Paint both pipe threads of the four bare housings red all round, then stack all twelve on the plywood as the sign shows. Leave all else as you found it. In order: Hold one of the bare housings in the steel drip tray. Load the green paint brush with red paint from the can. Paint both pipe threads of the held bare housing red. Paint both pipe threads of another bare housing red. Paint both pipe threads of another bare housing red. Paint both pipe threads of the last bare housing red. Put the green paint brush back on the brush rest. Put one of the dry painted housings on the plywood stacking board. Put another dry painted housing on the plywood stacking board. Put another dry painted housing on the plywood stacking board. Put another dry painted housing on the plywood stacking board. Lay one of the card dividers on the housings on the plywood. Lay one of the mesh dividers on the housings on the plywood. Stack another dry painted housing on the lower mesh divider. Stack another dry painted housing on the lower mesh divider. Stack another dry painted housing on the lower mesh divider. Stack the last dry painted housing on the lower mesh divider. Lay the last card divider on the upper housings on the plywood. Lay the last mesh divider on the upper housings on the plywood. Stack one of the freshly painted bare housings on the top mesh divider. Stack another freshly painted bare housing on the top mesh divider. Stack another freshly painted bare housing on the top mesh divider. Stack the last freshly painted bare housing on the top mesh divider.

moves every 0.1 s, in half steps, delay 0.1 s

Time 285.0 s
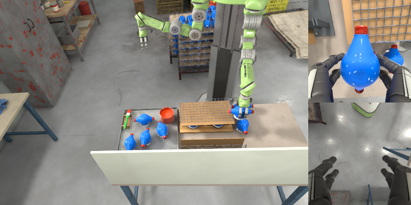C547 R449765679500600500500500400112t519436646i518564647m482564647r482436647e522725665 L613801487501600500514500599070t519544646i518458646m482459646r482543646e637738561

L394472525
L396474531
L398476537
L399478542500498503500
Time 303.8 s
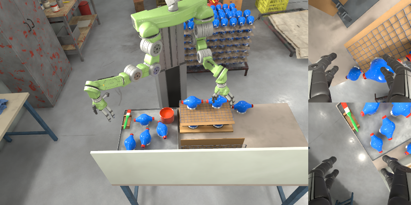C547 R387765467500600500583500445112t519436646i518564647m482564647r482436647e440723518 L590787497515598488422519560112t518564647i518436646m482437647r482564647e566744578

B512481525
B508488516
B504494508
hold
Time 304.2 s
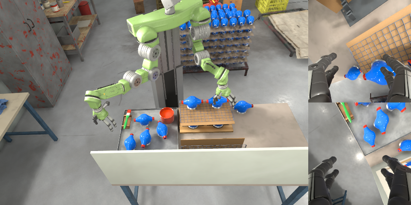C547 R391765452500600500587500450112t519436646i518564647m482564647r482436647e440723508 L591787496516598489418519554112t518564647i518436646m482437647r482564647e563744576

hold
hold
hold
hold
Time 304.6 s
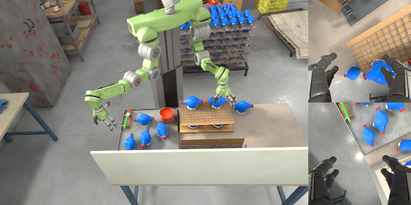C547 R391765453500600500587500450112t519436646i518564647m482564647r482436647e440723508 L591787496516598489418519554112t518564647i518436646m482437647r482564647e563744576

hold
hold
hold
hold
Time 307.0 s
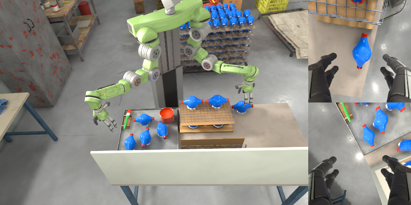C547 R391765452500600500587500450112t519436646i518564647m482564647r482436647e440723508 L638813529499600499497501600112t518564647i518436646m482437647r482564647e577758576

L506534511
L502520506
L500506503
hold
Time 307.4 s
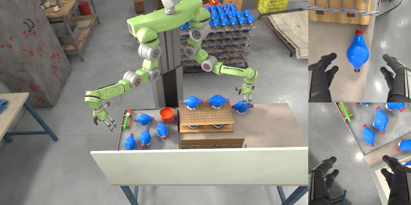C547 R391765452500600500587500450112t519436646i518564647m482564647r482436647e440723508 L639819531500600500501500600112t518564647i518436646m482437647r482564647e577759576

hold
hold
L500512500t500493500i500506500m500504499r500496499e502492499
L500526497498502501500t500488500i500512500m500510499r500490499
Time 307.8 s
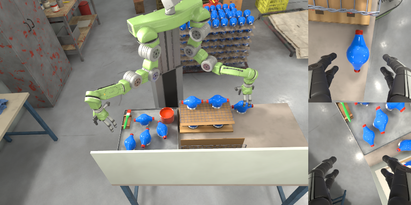C547 R391765452500600500587500450112t519436646i518564647m482564647r482436647e440723508 L639819531500600500501500600112t518564647i518436646m482437647r482564647e577759576

L499544496498504501500t500488500i500513500m500511500r500489500
L499558496500506500500t500492500i500513500m500512500r500488500
L500564497t500496500i500513500m500513500r500487500
L500560500t500497500i500512500m500512500r500488500
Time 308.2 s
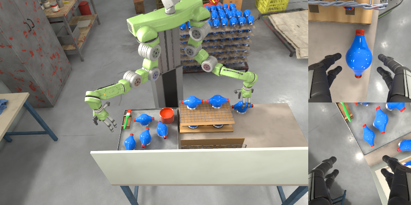C547 R391765452500600500587500451112t519436646i518564647m482564647r482436647e440723508 L639831529500600500504500600081t518550647i518453646m482452647r482548647e578761575

L500548503t500495500i500505500m500505500r500495500
L500532503t500493500i500501500m500500501
L498518504t500491500m500499500r500499500
L500506503t500497500i500511500m500511499r500490500
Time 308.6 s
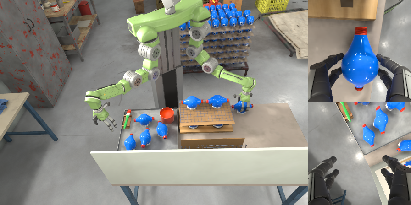C547 R391765452500600500587500450112t519436646i518564647m482564647r482436647e440723508 L639839529500600500504500600074t518545647i518455646m482455647r482545647e578763575

Lt500484498i500533494m500534493r500468494
Lt500469493i500551483m500552483r500450484
Lt500464491i500554479m500554479r500445479
hold
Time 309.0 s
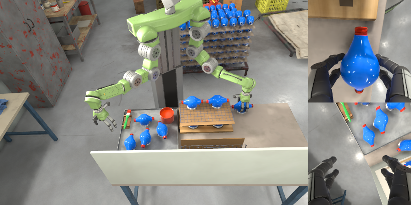C547 R391765452500600500587500450112t519436646i518564647m482564647r482436647e440723508 L639839529500600500504500600069t519544646i518458646m482458646r482544646e578763575

Li500552480
hold
hold
L501484502
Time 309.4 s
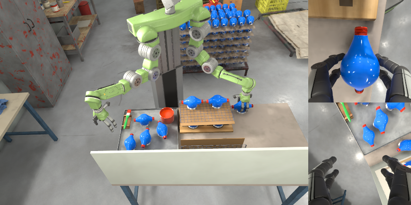C547 R391765452500600500587500450112t519436646i518564647m482564647r482436647e440723508 L639839529500600500504500600069t519543646i518458646m482458646r482543646e578763575

L501464502
L503440498
L500432493
L495426474
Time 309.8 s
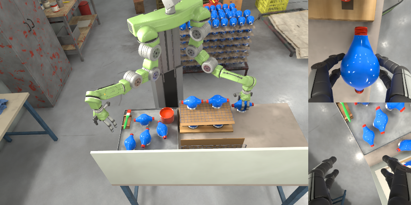C547 R392765452500600500587500451112t519436646i518564647m482564647r482436647e440723508 L639830529500600500504500600069t519543646i518458646m482458646r482544646e577761575

L489428456498498501500
L478428439
L466432428
L452434426500500500500
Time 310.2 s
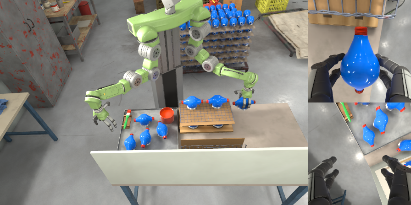C547 R391765452500600500587500450112t519436646i518564647m482564647r482436647e440723508 L636818519500600500503500600069t519543646i518458646m482458646r482544646e579755570

L438440434
L424444447
Re500498500 L415448457498502501500e474486492
L408452465498504501500
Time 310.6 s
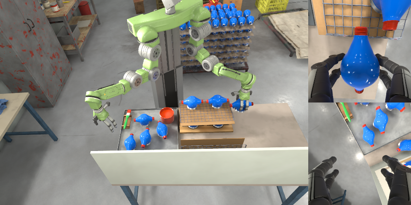C547 R391765452500600500587500451112t519436646i518564647m482564647r482436647e440723508 L620805505500600500503500600069t519543646i518458646m482458646r482544646e575751567

L404458473
L400466478
L399470479501502502500
L404478480
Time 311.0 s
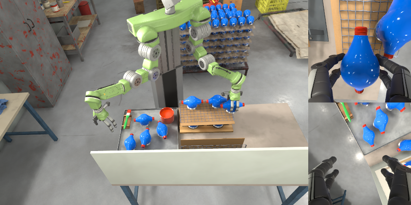C547 R391765452500600500587500451112t519436646i518564647m482564647r482436647e440722508 L602799500500600500504500600069t519543646i518458646m482458646r482544646e568748569

L415488481
L438502487
L464510492
L486510498
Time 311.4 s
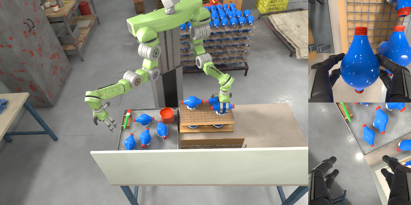C547 R391765452500600500587500450112t519436646i518564647m482564647r482436647e440722508 L586798496500600500505500600069t519543646i518458646m482458646r482544646e565747569

hold
L500496503
hold
hold
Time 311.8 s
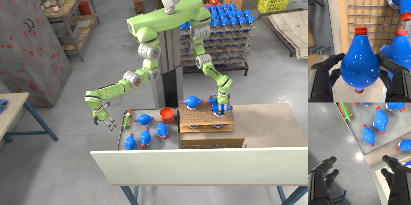C547 R391765452500600500587500451112t519436646i518564647m482564647r482436647e440722508 L585799495500600500505500600069t519543646i518458646m482458646r482544646e565747569

L500508503
L498522504498502501500
L499534506
L501536504
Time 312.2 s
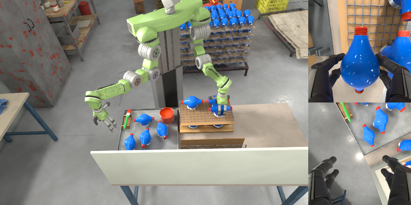C547 R391765452500600500587500450112t519436646i518564647m482564647r482436647e440722508 L584803495499600500506500600069t519543646i518458646m482458646r482544646e564749570

L500530503
L501520502
hold
L501498504
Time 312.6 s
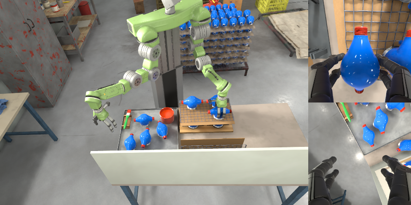C547 R391765452500600500587500450112t519436646i518564647m482564647r482436647e440722508 L585810495499600500506500600069t519543646i518458646m482458646r482544646e564752570

hold
hold
L501498502t499473495i501541488m501542488r501457488
L501496502t500491499i500515498m500515498r500484498
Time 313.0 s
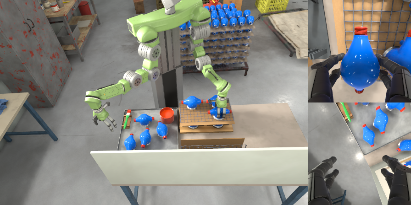C547 R391765452500600500587500450112t519436646i518564647m482564647r482436647e440722508 L584810496499600500506500600069t519543646i518458646m482458646r482544646e564752570

L500488503t500501500i500499500m500499500r500501500
R502498503 L502480503t500501500i500499500m500499500r500501500
R507500500500494500500 L507470502499498498500t500501500i500499500m500499500r500501500
R515504496500488500500 L514464505500498500500t500501500i500499500m500499500r500501500
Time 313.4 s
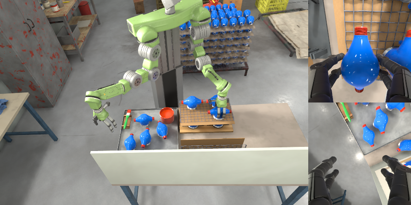C547 R391765452500600500587500451112t519436646i518564647m482564647r482436647e440722508 L585807495500600499506501600074t519546646i518456646m482456647r482546646e564750570

R527508492501478502500 L529456508500500500500t500505500i500495500m500494500r500505500
R538512487501470504500 L548452511500504500500t500510500i500488500m500489500r500510500
R547514482501464504500 L569448515t500514500i500481499m500484500r500515500
R551518481500462503500e514504499 L586448520t499513500i500484500m500485500r500514500e528484484
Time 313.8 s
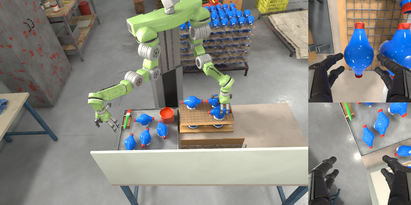C547 R397767449498600501594502467112t519436646i518564647m482564647r482436647e445724508 L592798497500600499507501600089t519553647i518448647m482449647r482552647e567746569

R550520480500462503500 L595450526500502500500i500491500
R551522478500462503500 L595456533i500498500
R554522479500462503500 L595458539
R556524478500460503500 L594462544
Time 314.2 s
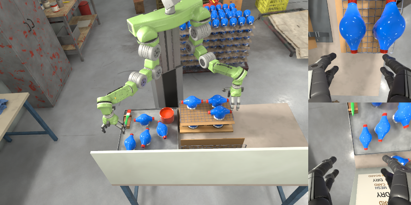C547 R408772444496600500600504494112t519436646i518564647m482564647r482436647e450726509 L612788502499600499508501600112t518563647i518436646m482436647r482564647e574742567

R556524478500460503500 L593464550502498499500
R557524476498462504500 L592468555
R557526476498462504500 L590468559
R557526476498462504500 L587470565499498498500
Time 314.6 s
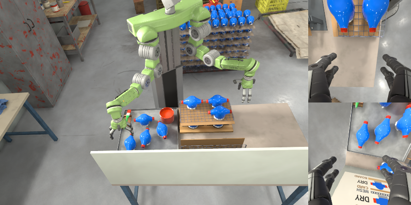C547 R420777439493600498597507522112t519436646i518564647m482564647r482436647e456730509 L631781512499600499507501600111t518564647i518436646m482436647r482564647e581738567

R557526476500460503500e513508500 L583470570e537492509
R556526478498460501500 L580472575502498499500
R555528476497462502500 L574474577502498499500
R556530475497462502500 L570476582
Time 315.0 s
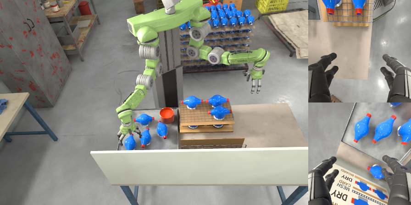C547 R433784432492600495585510552112t519436646i518564647m482564647r482436647e460732508 L650774529499600499506501600111t518564647i518436646m482436647r482564647e589735570

R556530475497462502500 L565476586
R556530475497462502500 L561478590502498499500
R556530475497460502500 L557478592
R556532475496460501500 L554480594502498499500
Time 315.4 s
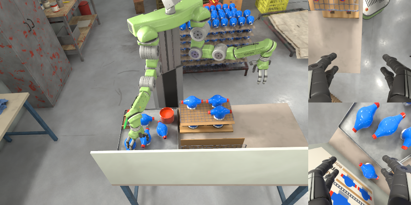C547 R444790427491599492569512571112t519436646i518564647m482564647r482436647e464736507 L662770545499600499505501600111t518564647i518436646m482436647r482564647e596732574

R553534474496462501500 L549480598
R553536474496462501500 L543480600499498498500
R552536476496460501500 L537482605
R552538476496460501500 L533484606
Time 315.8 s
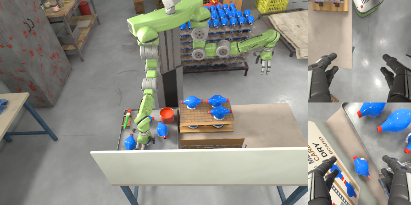C547 R455798421493599488546514588112t519436646i518564647m482564647r482436647e468739505 L672767565499600498504502600111t518564647i518436646m482436647r482564647e602729582

R551540474496462501500 L527484605502500499500
R548544474496462501500 L523486606e518486537
R545546473494462499500 L515490599502502499500e512484536
R542548476494462499500e507508492 L509494588502504499500e509488531
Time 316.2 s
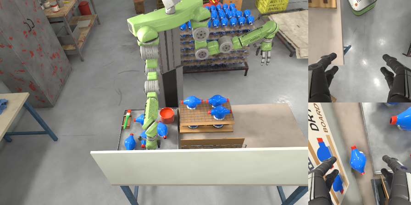C547 R466807415496599484520516597112t519436646i518564647m482564647r482436647e470742502 L678764587499600499504501600111t518564647i518436646m482436647r482564647e606726590

R533548480496468498500e505500494 L505498566e505494524
R522542483497478500500 L503502543e501496514
R512538486497488500500 L499504521
R506532491
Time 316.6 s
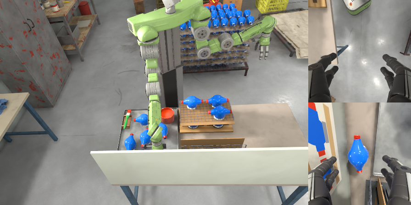C547 R473817411500598481499519598112t519436646i518564647m482564647r482436647e472743498 L680764600500600499505501600111t518564647i518436646m482436647r482564647e607725593

R500518497
hold
R497500502500500500500
hold
